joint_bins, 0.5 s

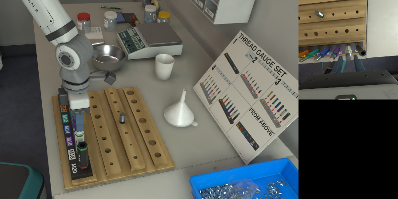R joints 16 30 114 0 36 -38, 523 -132 165, 0 0 -100, 37 -93 0, 34. Torso joints 518. Base. Camera 694 -756 782, 2 77 -63, 99 6 10

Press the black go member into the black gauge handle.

102 136 111 128 137 154 79 128 128 128 128
